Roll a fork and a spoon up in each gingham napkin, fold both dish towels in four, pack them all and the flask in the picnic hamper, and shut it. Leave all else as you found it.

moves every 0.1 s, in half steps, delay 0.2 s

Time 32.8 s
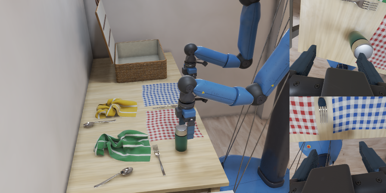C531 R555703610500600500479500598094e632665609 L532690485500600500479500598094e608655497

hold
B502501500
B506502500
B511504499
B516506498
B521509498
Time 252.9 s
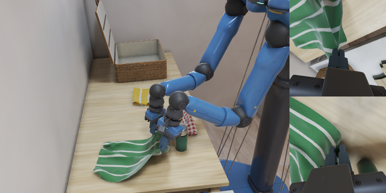C531 R496711514487599498575511566010e566658564 L504691459470595495571519432003e589672483

R477434532498488518500 L493462522495496515500
R477436534499488520500 L493458531495494515500
R474436537498488521500 L494456535495494515500
R476438539498488521500 L494456541495496515500
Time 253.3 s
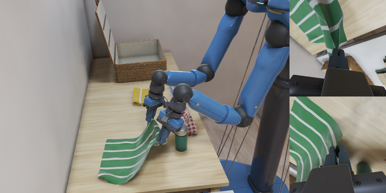C531 R490695521472596494565523572010e569662569 L503682463458590490570525433003e592673485

R477438540496488520500 L492454545495496515500
R477440543496488520500 L494452549495496515500
R477440543498488521500 L494452552495496515500
R480440543499488520500 L494452552495496515500
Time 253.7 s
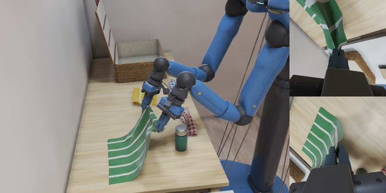C531 R486683529460591489555534577010e570664573 L501673472450585485569530434003e592673488

R481440545498488518500 L494452549495496515500
R484442545496488520500 L497452547492494515500
R487444545496488520500 L498452545492494515500
R488444546498488518500 L501452548492496515500
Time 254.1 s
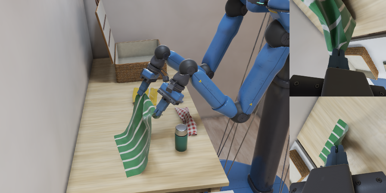C531 R481669539448584483541542581004e570666578 L500662483441578480568535435003e591673492

R491442546496490517500 L505450550492496515500
R494442549496490517500 L509448554491496514500
R495444551496488517500 L512448554491496514500
R497446549496488517500 L513450556491494514500
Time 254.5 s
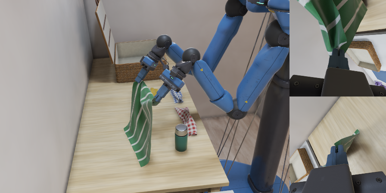C531 R479657549438575476528549582004e570667583 L501651494433569473566539436003e590673498

R498448551496490517500 L515450557491494514500
R499450552496490517500 L516450559489496515500
R499452552496490517500 L516454559489496515500
R501454551497492514500 L516456559492494515500
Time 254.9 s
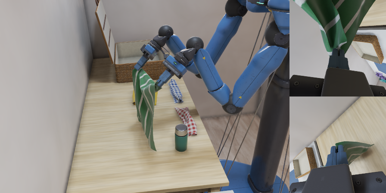C531 R478645560432566468514554583004e569667589 L504640506428560465564541435003e588671506

R504456551495492513500 L517458557495494513500
R506458554495492510500 L519460559494494511500
R508462553495494507500 L519464559493494510500
R508466550495496507500 L519468556495494510500
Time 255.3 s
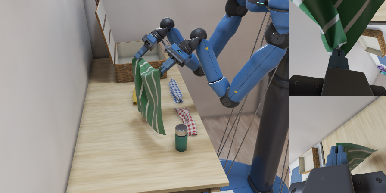C531 R479635572428557461502558582004e567667596 L508630519423550459563544436003e588669515

R509472546495496507500 L519472550495496510500
R508478536497496506500 L515478540495496507500
R507484526498496504500 L510484529497498506500
R504490513 L505490514
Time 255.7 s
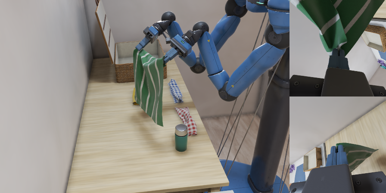C531 R481628583426552457496560580004e565666603 L512624531422542454562545436002e588666525

hold
hold
hold
hold
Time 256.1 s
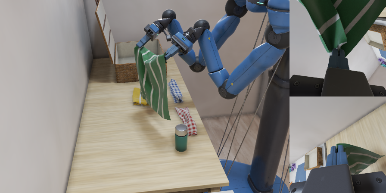C531 R481626585426551456494561579004e565665606 L513622534421540453562546436002e589664528

L501500501
hold
L501500501
hold
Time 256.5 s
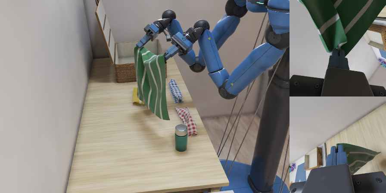C531 R481627585426551456494561579004e565665606 L513622534421540453562546436002e589664528

L500500500
hold
hold
hold
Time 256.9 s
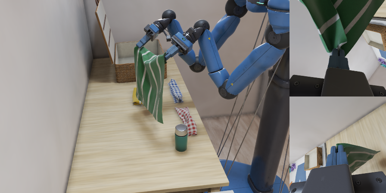C531 R481627585426551456494561579004e565665606 L513622534421540453562546436002e589664528

hold
hold
hold
hold
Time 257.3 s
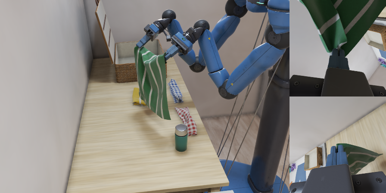C531 R481627585426551456494561579004e565665606 L513622534421540453562546436002e589664528

hold
hold
hold
hold
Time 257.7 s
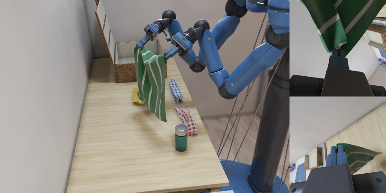C531 R481627585426551456494561579004e565665606 L513622534421540453562546436002e589664528

hold
hold
hold
hold
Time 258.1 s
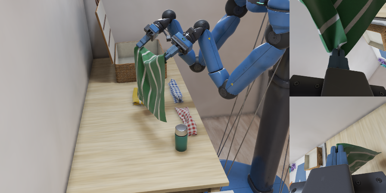C531 R481627585426551456494561579004e565665606 L513622534421540453562546436002e589664528

hold
hold
hold
hold
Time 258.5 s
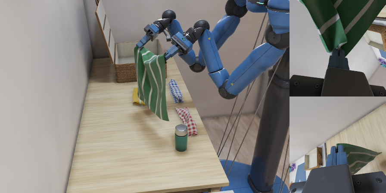C531 R481627585426551456494561579004e565665606 L513622534421540453562546436002e589664528

hold
hold
hold
hold
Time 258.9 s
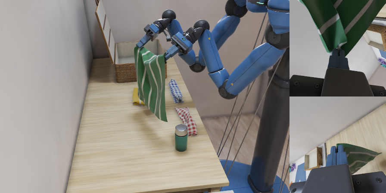C531 R481627585426551456494561579004e565665606 L513622534421540453562546436002e589664528

hold
hold
hold
hold
hold
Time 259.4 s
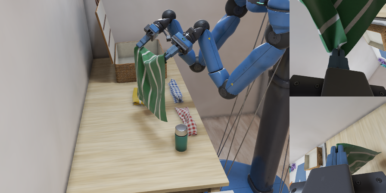C531 R481627585426551456494561579004e565665606 L513622534421540453562546436002e589664528

hold
hold
R504516504 L506514500501498499500
R508536509 L508530500503498494500
R508550512501500499500 L510546502505500493500
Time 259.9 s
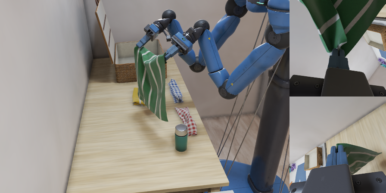C531 R481627585426551456494561579004e565665606 L513623534422541453562546436002e589664528

R507558510 L508554500506500492500
R504562504500500497500 L507558499506500489500
R500562500502500496500 L502558496508500488500
R486558491506500492500 L486556491508500488500
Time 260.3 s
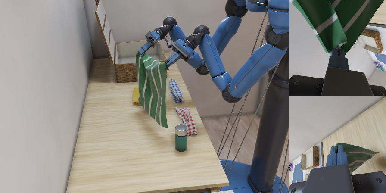C531 R483639588427552456495560580004e573670605 L515633535424547454565544438002e592667524

R472554482508500488500 L471556483509500486500
R464552479508500488500 L464552479508500488500
R461548476506500489500 L463550477506500489500
R461544476506500492500 L461546476506500492500
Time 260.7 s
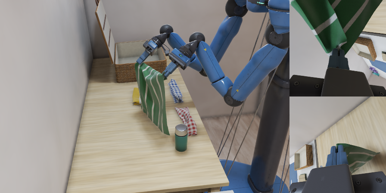C531 R479651585431559458499557582004e578672603 L511646532430557457569541441002e593669519

R463544477506500492500 L463544474506500492500
R461542476506502492500 L463542474506500492500
R460542474505502490500 L460542474506500492500
R459542476505500490500 L459542476506500492500
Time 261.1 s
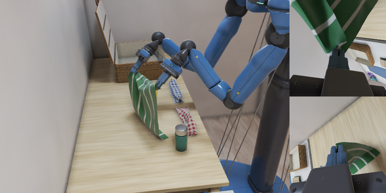C531 R470662580436566461503553585004e573670601 L502656527434563460572538442003e591670514

R459542476506500492500 L459542476506500492500
R459542476505500493500 L460542474505500493500
R461544476505500493500 L461544476505500493500
R460542474503500494500 L461544476505500493500
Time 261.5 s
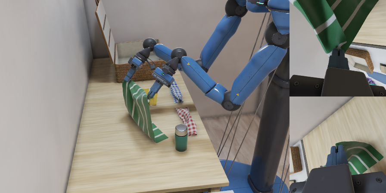C531 R461672574440572464507549587004e567667598 L493666521438569462575536444003e587670511

R457542474504500496500 L460542474503500494500
R456542473503500497500 L460542474503500497500
R456542473502500496500 L460542474503502497500
R459542476503500494500 L461544476503502494500
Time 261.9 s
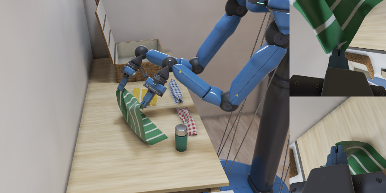C531 R451682568444575466509546588004e561663595 L484676515442573464576534445003e584669508

R463544477 L463544477503500494500
R468546480503500497500 L464546479503500497500
R475548485504500496500 L467548479503500497500
R481550488 L470550482503500497500
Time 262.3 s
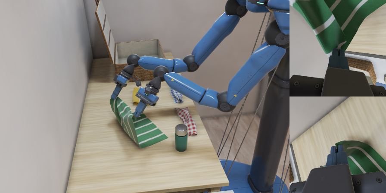C531 R442692563446578467510545589004e553658592 L475686510444576466577532446003e580667506

R486552491500502497500 L471550483503500497500
R489548494502502496500 L477550483
R492544497 L481546488501500499500
R497536497501500499500 L485536489500500497500
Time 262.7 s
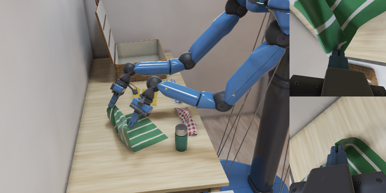C531 R438703560448580469512543590004e548653590 L468698506446578467578531446003e576666504

R501528499 L490526493500500497500
R500512500 L496514498501500499500
R500502500
hold
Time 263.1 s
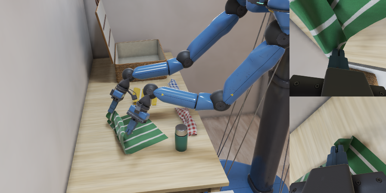C531 R437711560449581470513542590004e545649589 L465706504448579468579530447003e573664503

hold
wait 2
L501500499
L500498497
hold
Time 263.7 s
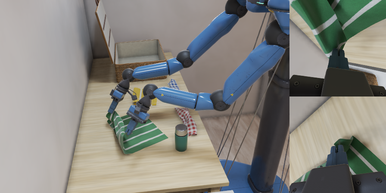C531 R437711560449581470513542590004e545649589 L465706504448579468579531447003e573664503

hold
hold
R501516501 L497520500501500499500
R503532503499498501500 L496542498
R503538503498498504500 L494550497502500496500
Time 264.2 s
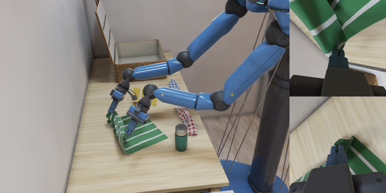C531 R437711560449581470513542590004e545649589 L465705504448579468579531447003e573664503

R503534503498500504500 L494544500
R504520502 L497526500
hold
hold
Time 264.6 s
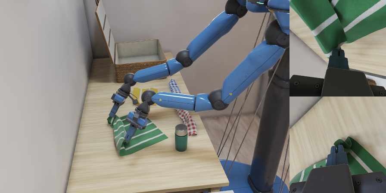C531 R437718560448579468511543590004e544649590 L463715503450581469579529447003e571663503

hold
R500500500
hold
R500500500500500500540 L500500500501502499540
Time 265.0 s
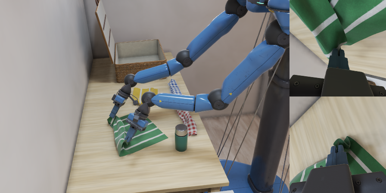C531 R438719560448579468511543589004e544649590 L463716503449580469579530447003e571663503

L500500500501502499540
L501500499500500500540
L500498500499498501539
hold
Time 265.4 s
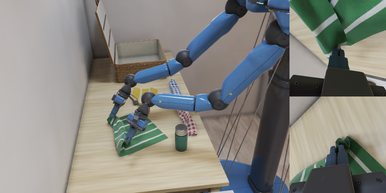C531 R438719560448579468511543589021e544649590 L463716503450581470579529446012e571663503

L500498500500500500500
hold
hold
hold
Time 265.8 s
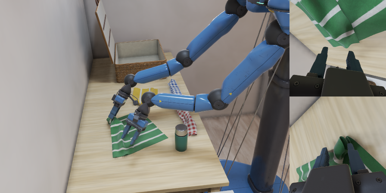C531 R438719560448579468511543590044e544649590 L463716503449581469579529447044e571663503

L501500501
hold
hold
hold
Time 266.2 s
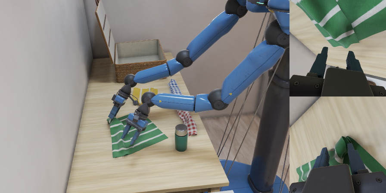C531 R438719560448579468511543590044e544649590 L463716503449581469579529447044e571663503

R508474509502500496500 L514474503504500496500
R519448518505500493500 L528450510509498492500
R533446530509500486500 L546448517512496486500
R545458537513502482500 L558460525516494482500
R555480542518502478500 L565484530519492480500
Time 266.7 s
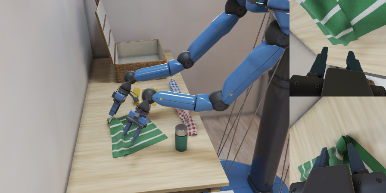C531 R439714562450581470512541590044e547652591 L466711504452583472580529448044e572664503

R565504544521502475500 L568506533525492477500
R569516545524504475500 L571518535526492476500
R573520547524504475500 L573522538525490474500
R572522543521504473500 L576526541522490474500
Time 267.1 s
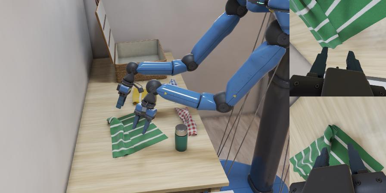C531 R451709571463591481519527594044e552657592 L480707511466592483587524456044e576666502

R565526538517502471500 L576530541518490475500
R555534531511502471500 L569538537512490475500
R546540526507502472500 L562544532508490476500
R533536518504500478500 L550542525504490480500
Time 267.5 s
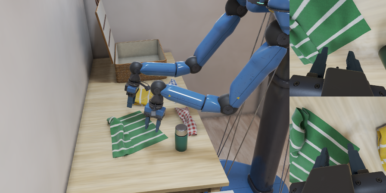C531 R466714580481598496525509597044e557660592 L496712519484599497593514466044e581669502

R524530511502500482500 L536534518502494485500
R513516505 L521520511
R504504502500500497500 L508506503
L503498500500498500500
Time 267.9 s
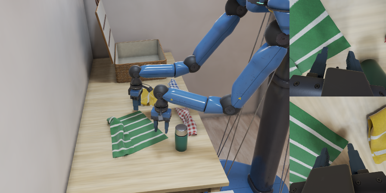C531 R474722584498600500526501597044e554659593 L507721525499600500596501473044e584670502

hold
L500500500500500500500
hold
R501508499 L500508500
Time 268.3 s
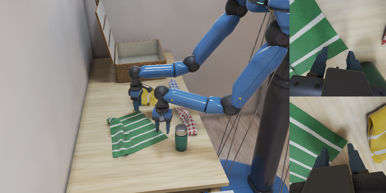C531 R475722584500600500526500597044e554658593 L508722525500600500596500474044e585670502

R502518496 L500518500
R502528496 L499530501
R500532494 L499536501
R500530494 L499530501
